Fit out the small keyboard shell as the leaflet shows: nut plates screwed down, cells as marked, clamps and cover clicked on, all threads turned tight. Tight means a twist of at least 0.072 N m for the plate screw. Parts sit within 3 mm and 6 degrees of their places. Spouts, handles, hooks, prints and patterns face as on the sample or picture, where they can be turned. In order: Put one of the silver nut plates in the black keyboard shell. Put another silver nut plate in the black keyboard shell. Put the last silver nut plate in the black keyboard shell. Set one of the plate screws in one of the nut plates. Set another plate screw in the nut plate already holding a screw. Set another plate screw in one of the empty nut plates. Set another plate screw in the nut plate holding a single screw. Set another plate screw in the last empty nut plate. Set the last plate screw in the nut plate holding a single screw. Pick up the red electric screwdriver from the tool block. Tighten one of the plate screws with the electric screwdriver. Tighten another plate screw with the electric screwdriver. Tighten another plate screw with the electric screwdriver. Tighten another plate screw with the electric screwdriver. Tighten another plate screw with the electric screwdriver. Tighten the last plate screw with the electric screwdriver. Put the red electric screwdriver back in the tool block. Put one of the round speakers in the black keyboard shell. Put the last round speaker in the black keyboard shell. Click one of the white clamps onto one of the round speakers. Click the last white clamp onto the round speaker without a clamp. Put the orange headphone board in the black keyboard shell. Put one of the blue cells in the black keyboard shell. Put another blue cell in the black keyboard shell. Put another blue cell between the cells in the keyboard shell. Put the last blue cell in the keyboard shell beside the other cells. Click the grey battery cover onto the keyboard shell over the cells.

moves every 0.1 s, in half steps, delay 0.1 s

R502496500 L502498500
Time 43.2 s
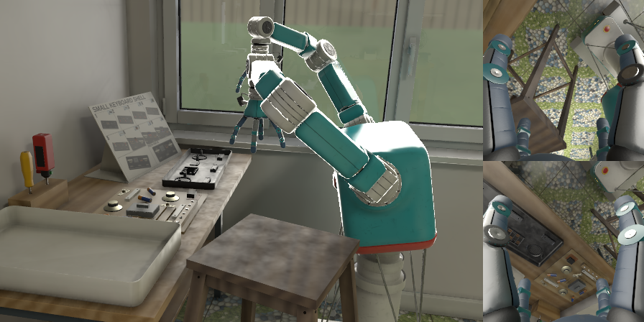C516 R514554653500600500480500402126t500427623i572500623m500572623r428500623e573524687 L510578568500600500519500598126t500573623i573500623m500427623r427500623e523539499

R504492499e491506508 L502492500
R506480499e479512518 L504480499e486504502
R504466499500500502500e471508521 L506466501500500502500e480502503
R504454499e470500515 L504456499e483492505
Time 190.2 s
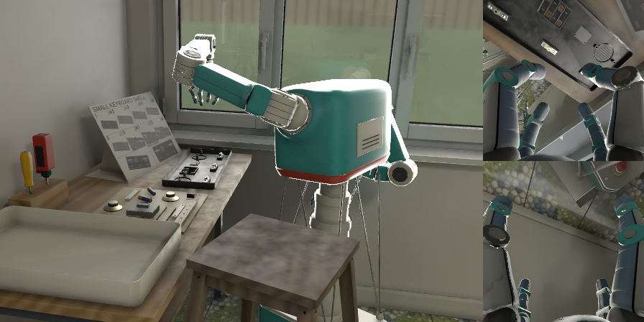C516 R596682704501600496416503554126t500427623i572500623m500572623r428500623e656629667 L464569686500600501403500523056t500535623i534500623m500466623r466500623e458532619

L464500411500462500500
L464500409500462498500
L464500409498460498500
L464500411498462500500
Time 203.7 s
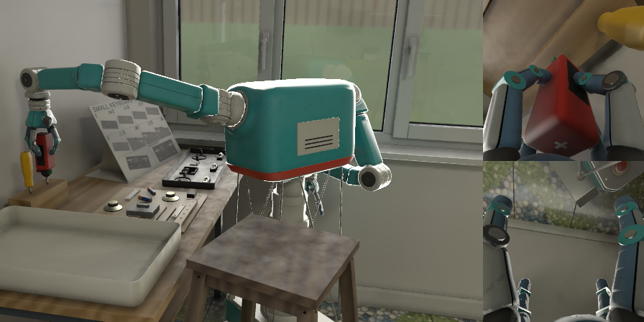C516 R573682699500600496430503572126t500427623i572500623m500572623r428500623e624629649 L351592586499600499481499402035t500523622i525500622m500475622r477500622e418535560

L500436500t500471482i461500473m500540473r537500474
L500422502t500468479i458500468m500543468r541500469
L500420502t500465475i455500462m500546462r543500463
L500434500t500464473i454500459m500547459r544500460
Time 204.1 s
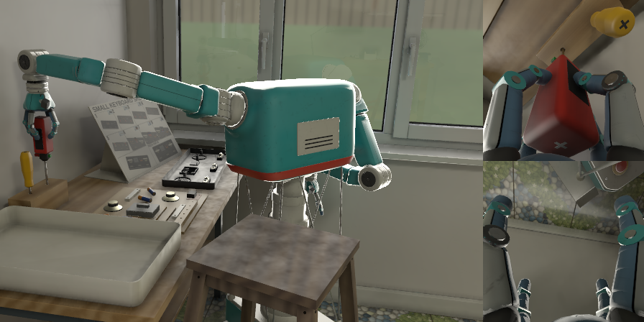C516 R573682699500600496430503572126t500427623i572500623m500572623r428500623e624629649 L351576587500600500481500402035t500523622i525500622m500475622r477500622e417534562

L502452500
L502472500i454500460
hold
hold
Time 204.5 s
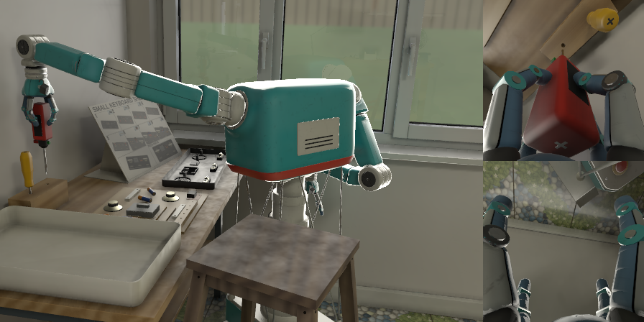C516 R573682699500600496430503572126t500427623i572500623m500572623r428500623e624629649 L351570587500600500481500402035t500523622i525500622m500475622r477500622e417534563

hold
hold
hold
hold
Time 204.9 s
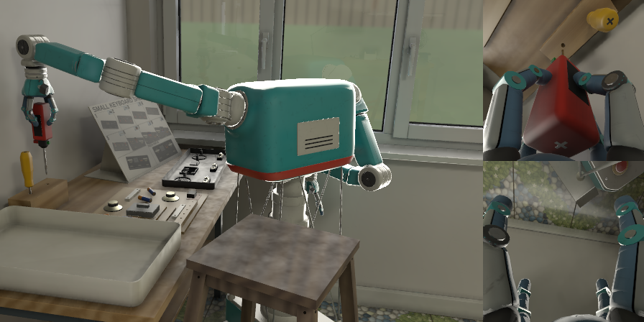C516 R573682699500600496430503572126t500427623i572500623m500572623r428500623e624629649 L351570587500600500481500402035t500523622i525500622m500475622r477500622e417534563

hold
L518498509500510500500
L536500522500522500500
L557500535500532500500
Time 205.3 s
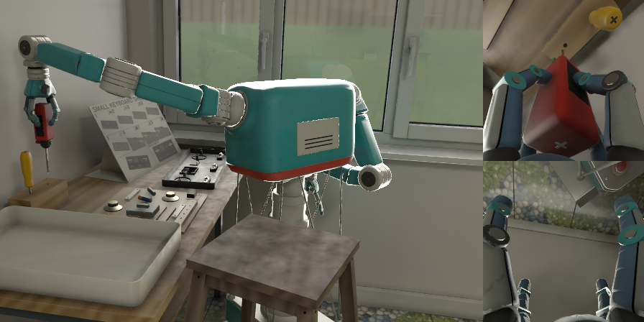C516 R573682699500600496430503572126t500427623i572500623m500572623r428500623e624629649 L353570588500600500476500403035t500523622i525500622m500475622r477500622e418534562

L568500543500540500500
L575502546500544500500
L577502548502544500500
L577502548502544500500r544499461
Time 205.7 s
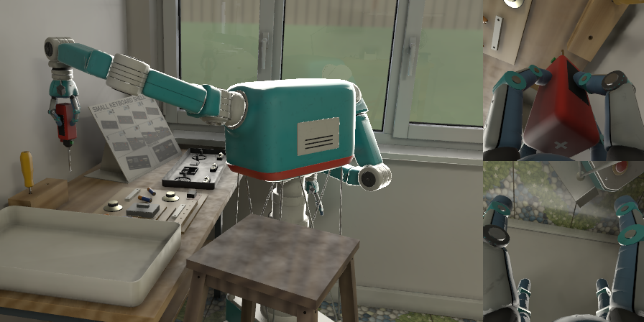C516 R573682699500600496430503572126t500427623i572500623m500572623r428500623e624629649 L368572597499600500448499415035t500523622i525500622m500475622r477500622e424531555

L577502548500544498500e513502483
L578502550500544498500
L578500550502546500500
L577502548502546500500
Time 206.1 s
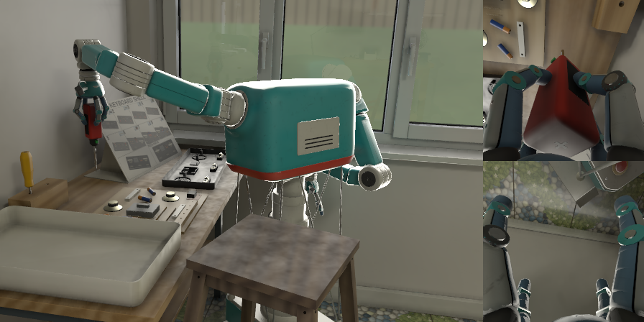C516 R573682699500600496430503572126t500427623i572500623m500572623r428500623e624629649 L385573608500600500423500437035t500523622i525500622m500475622r477500622e427531551

L577502548500544500500
L578502550500544498500
L578502550500544498500
L577502548502544500500
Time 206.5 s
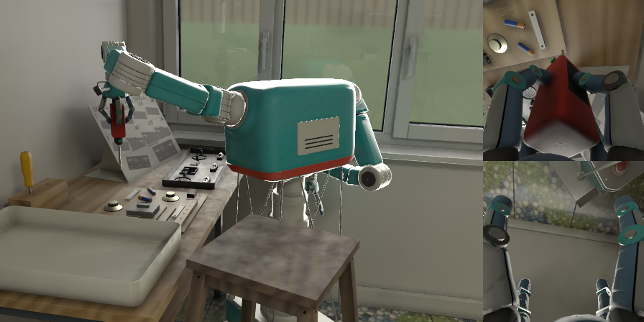C516 R573682699500600496430503572126t500427623i572500623m500572623r428500623e624629649 L402575619500600500406500466035t500523622i525500622m500475622r477500622e427530552

L575502548502546500500
L577502548500546500500
L578502550500544498500
L577502548500544498500
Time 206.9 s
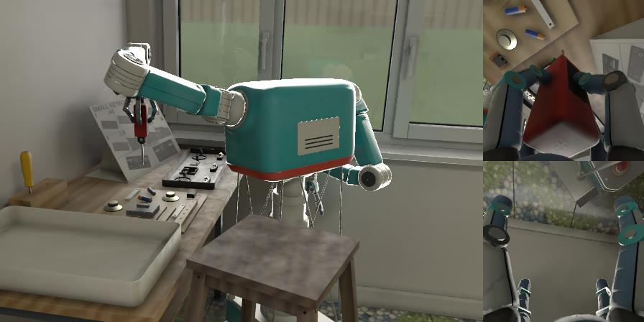C516 R573682699500600496430503572126t500427623i572500623m500572623r428500623e624629649 L420576631500600500400500504035t500523622i525500622m500475622r477500622e420531559

L577502548502544500500
L577502548502544500500i454499460m499547460r544499462
L577502548500544500500e459502580
L577504548500546498500
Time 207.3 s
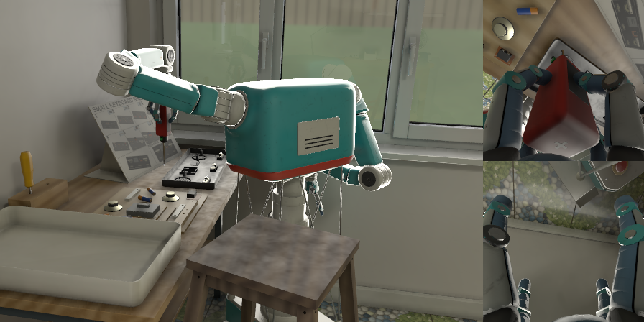C516 R573682699500600496430503572126t500427623i572500623m500572623r428500623e624629649 L435578640500600501406500533035t500523622i525500622m500475622r477500622e414532569

L577502548500544498500
L575502546500542500500
L568502543502540500500
L554502533502532498500
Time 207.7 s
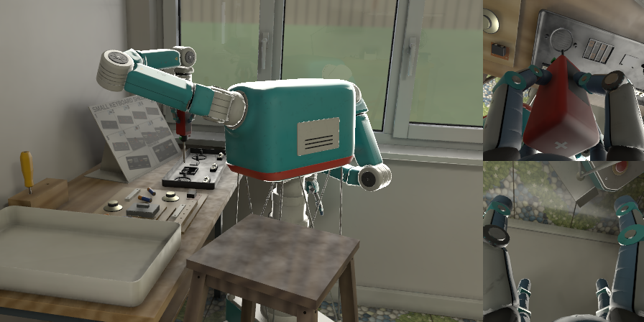C516 R573682699500600496430503572126t500427623i572500623m500572623r428500623e624629649 L451579650500600500421500561035t500523622i525500622m500475622r477500622e406533591

L536500522500520500500i454499460m499547460r544499462
L518496509500510500500i454499460m499547460r544499462
Li454499460m499547460r544499462
L500496498i454499460m499547460r544499462
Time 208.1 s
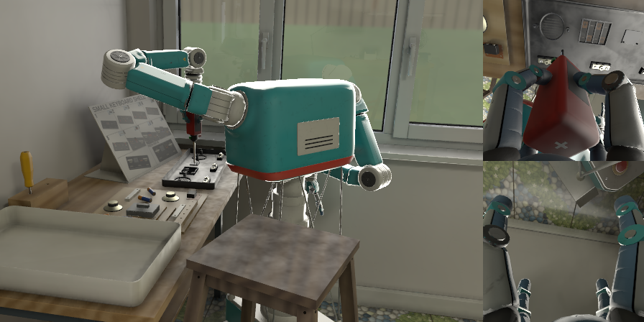C516 R573682699500600496430503572126t500427623i572500623m500572623r428500623e624629649 L458580654500600500430500572035t500523622i525500622m500475622r477500622e405533605

Li454499460m499547460r544499462
Li454499460m499547460r544499462 B499500500
Li454499460m499547460r544499462 B490500500
Li454499460m499547460r544499462 B476500500
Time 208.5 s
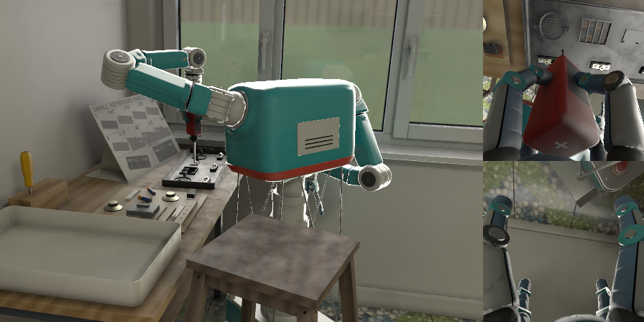C516 R574682698501600496430503572126t500427623i572500623m500572623r428500623e625629648 L458580653501600500430501572035t500523622i525500622m500475622r477500622e406533603

Li454499460m499547460r544498462 B464500500
Li454499460m499547460r544498462 B459500500
L502496500i454498460m499547460r544498462 B464500500
Li454498460m499547460r544498462 B476500500
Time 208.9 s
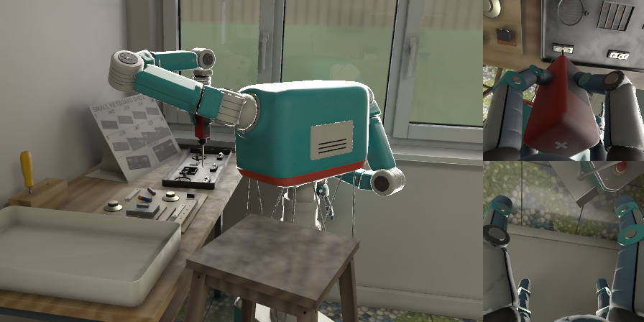C516 R583682686500600496430503572126t500427623i572500623m500572623r428500623e632629638 L467580641501600501430500572035t500523622i525500622m500475622r477500622e414533593

Li454498460m499547460r544498462
Li454498460m499547460r544498462
Li454498460m499547460r544498462
Li454498459m499547459r544498462
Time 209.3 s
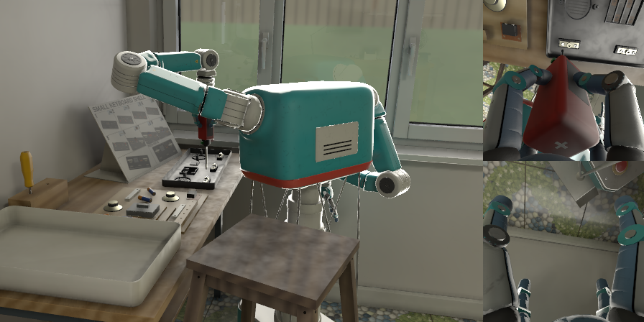C516 R585682683500600496430503572126t500427623i572500623m500572623r428500623e636629633 L469580638501600500430500572035t500523622i525500622m500475622r477500622e417533588

Lt500464472i454498459m499547459r544498462
Li454498459m499547459r544498462
Li454498460m499547460r544498462
Li454498460m499547460r544498462
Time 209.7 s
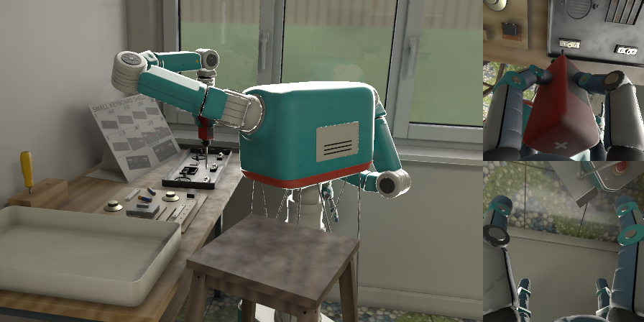C516 R585682683500600496430503572126t500427623i572500623m500572623r428500623e636629633 L469580638501600500430500572035t500523622i525500622m500475622r477500622e417533588

Li454498460m499547460r544498462
Li454498460m499547460r544498462
L501500508i454498459m499547459r544498462
L504506526i454498459m499547459r544498462
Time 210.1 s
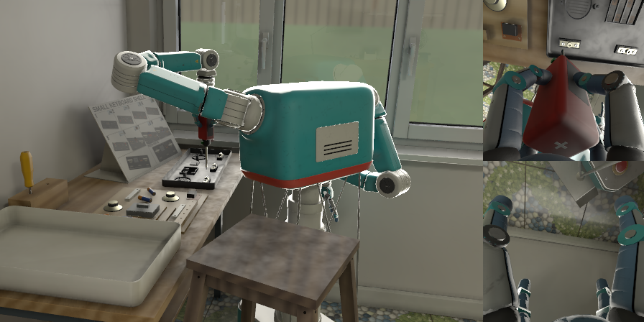C516 R585682683500600496430503572126t500427623i572500623m500572623r428500623e636629633 L469580638501600500430500572035t500523622i525500622m500475622r477500622e417533589

L505512540i454498459m499547459r544498462
L505512542i454498460m499547459r544498462
L505508530i454498460m499547459r544498462
L502502514i454498460m499547459r544498462
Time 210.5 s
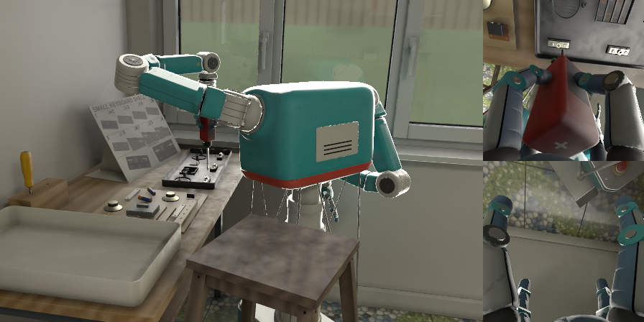C516 R585682683500600496430503572126t500427623i572500623m500572623r428500623e636629633 L470583646501600500430500572035t500523622i525500622m500475622r477500622e417535597

Li454498460m499547459r544498462
Li454498460m499547459r544498462
Li454498460m499547459r544498462
Li454498460m499547459r544498462
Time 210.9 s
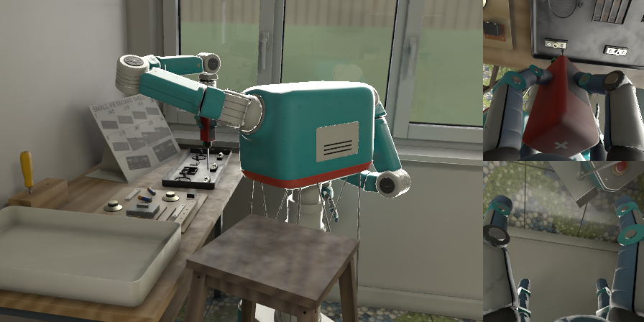C516 R585682683500600496430503572126t500427623i572500623m500572623r428500623e636629633 L470584647501600500430500572035t500523622i525500622m500475622r477500622e417536598

Li454498460m499547459r544498462
L502494498i454498460m499547459r544498462
Lt500465473i454498460m499547459r544498462
Li454498460m498547459r544498462
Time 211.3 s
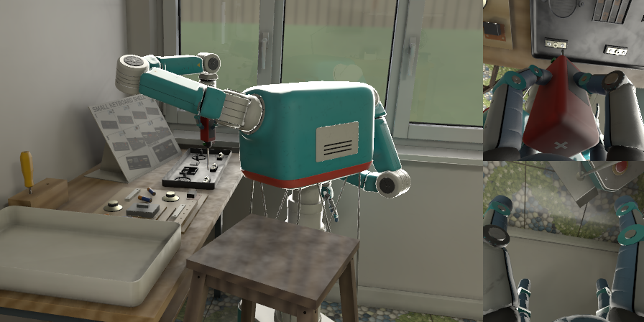C516 R585682683500600496430503572126t500427623i572500623m500572623r428500623e636629633 L470583647501600500430500572035t500523622i525500622m500475622r477500622e417536598

Li454498460m498547459r544498462
Li454498460m498547459r544498462
L500498498i454498460m498547459r544498462
L496508499i454498460m498547459r544498462
L494520499i454498460m498547459r544498462
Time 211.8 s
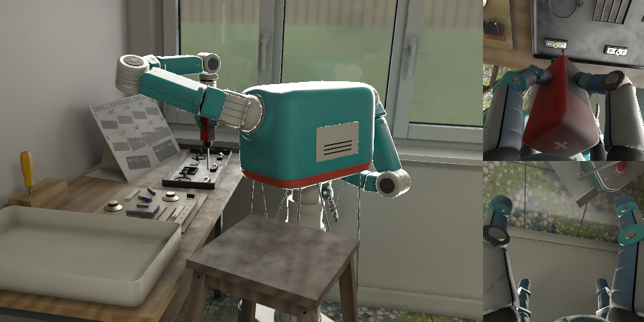C516 R585682683500600496430503572126t500427623i572500623m500572623r428500623e636629633 L470584647501600501430500572035t500523622i525500622m500475622r477500622e417536598

L496522499i454498460m498547459r544498462
L500516498i454498460m498547459r544498462
L502510498i454498460m498547459r544498462
L500508500i454498460m498547459r544498462
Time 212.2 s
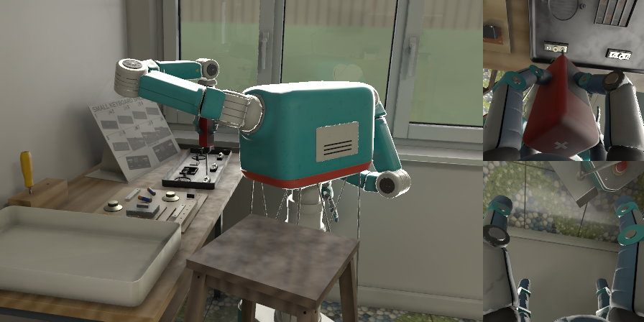C516 R585682683500600496430503572126t500427623i572500623m500572623r428500623e636629633 L469589647501600500430500572035t500523622i525500622m500475622r477500622e416538598

L500506500i454498460m498547459r544498462
L500506498i454498460m498547459r544498462
L500510498i454498460m498547459r544498462
L500512498i454498460m498547459r544498462
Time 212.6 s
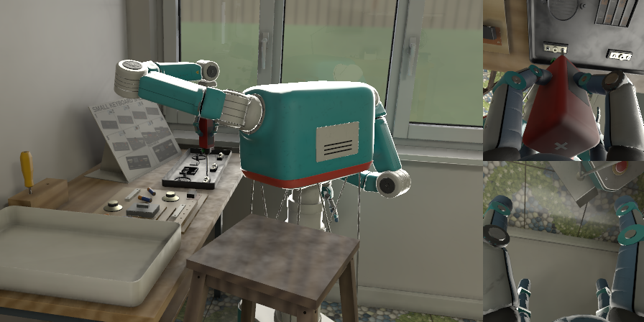C516 R585682683500600496430503572126t500427623i572500623m500572623r428500623e636629633 L469590647501600501430500572035t500523622i525500622m500475622r477500622e416539598

Li454498460m498547459r544498462
L500512498i455498460m498547459r544498462
Li455498460m498547459r544498462
L500512498i455498461m498547460r544498463
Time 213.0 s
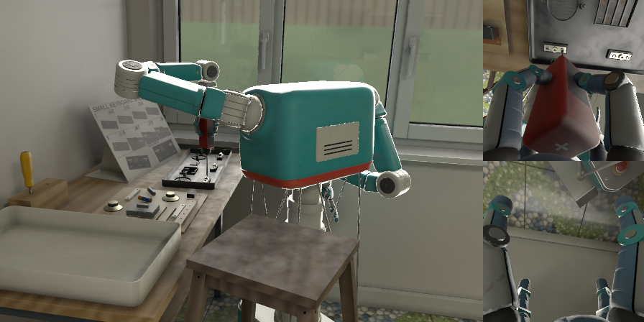C516 R585682683500600496430503572126t500427623i572500623m500572623r428500623e636629633 L469590647501600501430500571035t500523622i525500622m500475622r477500622e416539598

Li455498461m498547460r544498462
Li455498461m498547459r544498462
Li455498461m498547459r544498462
Li455498461m498547459r544498462
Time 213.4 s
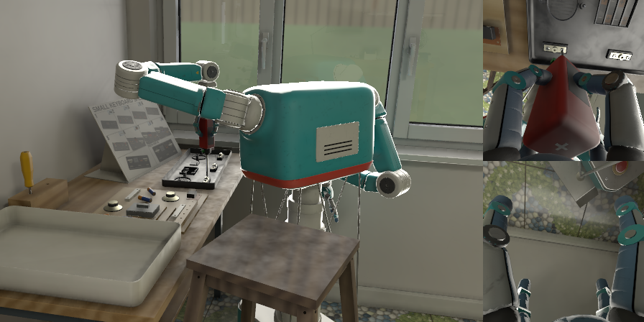C516 R585682683500600496430503572126t500427623i572500623m500572623r428500623e636629633 L469590647501600501430500571035t500523622i525500622m500475622r477500622e416539598

Li455498461m498547459r544498462
Li455498461m498547459r544498462
Li455498461m498547459r544498462
Li455498461m498547459r544498462
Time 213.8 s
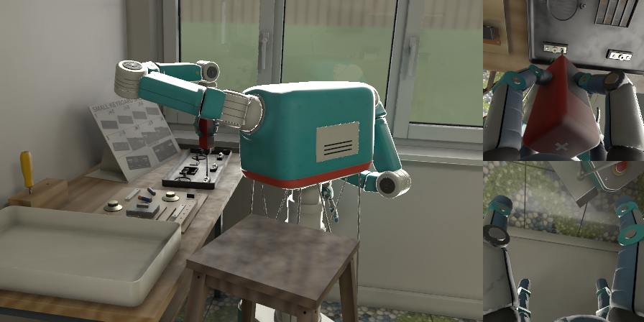C516 R585682683500600496430503572126t500427623i572500623m500572623r428500623e636629633 L469590647501600501430500571035t500523622i525500622m500475622r477500622e416540598

Li455498461m498547459r544498462
Li455498461m498547459r544498462
Li455498461m498547459r544498462
Li455498461m498547459r544498462
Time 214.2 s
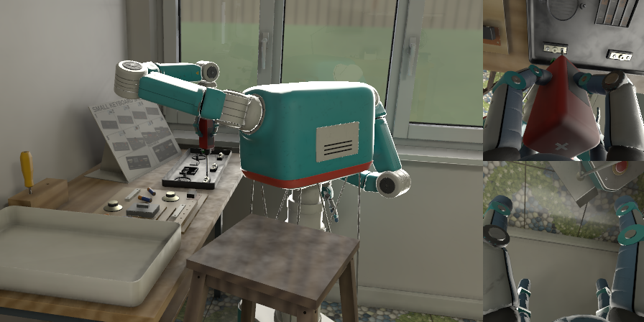C516 R585682683500600496430503572126t500427623i572500623m500572623r428500623e636629633 L469590647501600501430500571035t500523622i525500622m500475622r477500622e416540598

Li455498461m498547459r544497462
Li455498461m498547459r544497462
Li455497461m498547459r544497462
Li455497461m498547459r544497462
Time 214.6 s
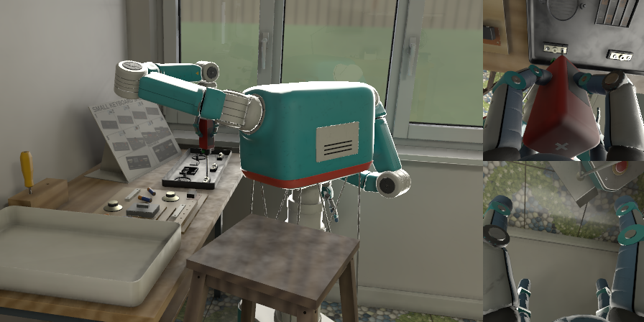C516 R585682683500600496430503572126t500427623i572500623m500572623r428500623e636629633 L469591647501600501430500571035t500523622i525500622m500475622r477500622e416540598

Li455497461m498547459r545497462
Li455497461m498547459r545497462
Li455497461m498547459r545497462
Li455497461m498547459r545497462
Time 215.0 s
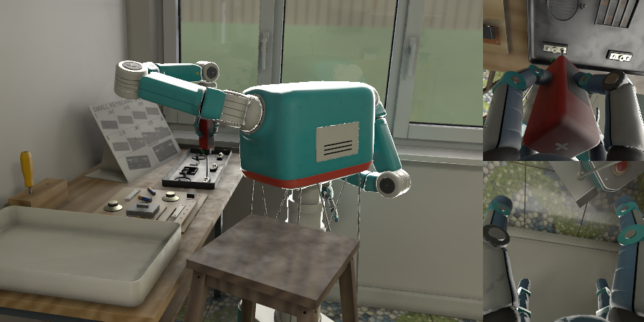C516 R585682683500600496430503572126t500427623i572500623m500572623r428500623e636629633 L469591647501600501429500571035t500523622i525500622m500475622r477500622e416540598

Li455497461m498547459r545497462
Li455497462m498547459r545497462
Li455497462m498547460r545497462
Li455497461m498547459r545497462
